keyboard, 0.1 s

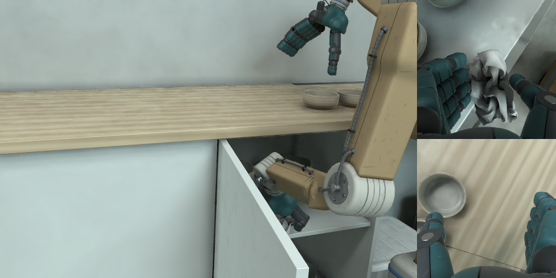R 344 143 1448, -43 90 -5, -68 -28 67, 156, tips 0 -96 181, 43 93 184, 14 93 184, -14 93 184, -43 93 184. L 244 605 1186, 25 79 56, 80 16 -58, 75, tips 0 56 180, 43 -44 184, 14 -44 184, -14 -44 184, -43 -44 184. Camera 1164, 1 29 96, 100 -3 0

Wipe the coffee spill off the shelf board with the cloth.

L> a2 f4 w12 x15
